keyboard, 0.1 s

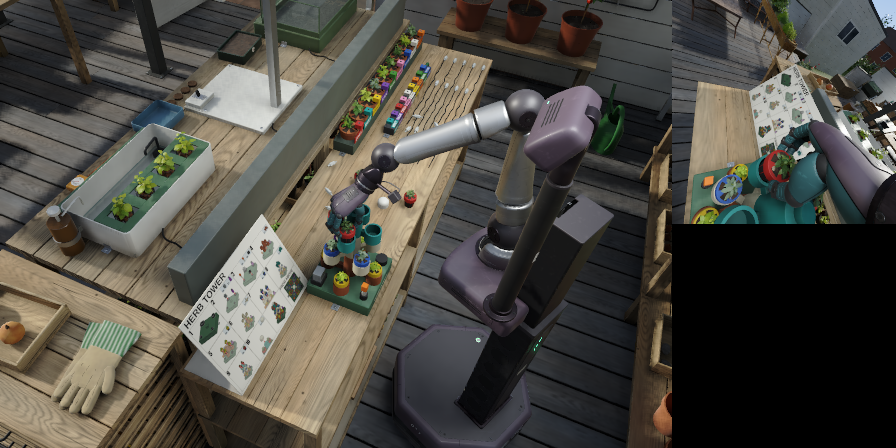R 58 1144 977, 1 100 -1, -90 0 -44, 40, tips 15 17 124, 24 73 126, 6 72 125, -10 43 56, -22 42 51. Base. Camera 1461, 2 75 66, 100 -3 0

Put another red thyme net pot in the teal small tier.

> f4 x15
